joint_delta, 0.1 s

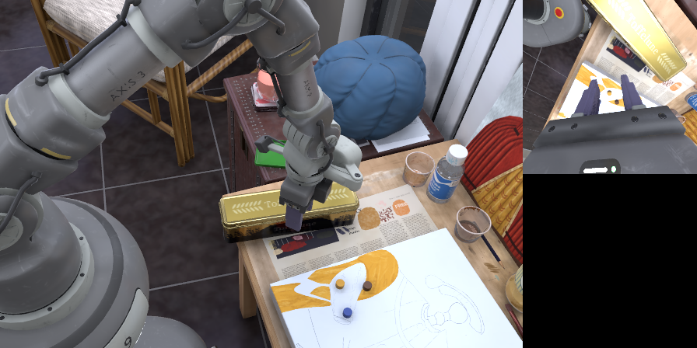R joints -52 51 3 111 -8 18 62, 285 362 185, -1 0 -100, 0 100 0, 40. Torso joints 91. Camera 466 -187 1021, -27 56 -78, 89 46 2

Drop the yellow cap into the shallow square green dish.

R569545506434485519446500
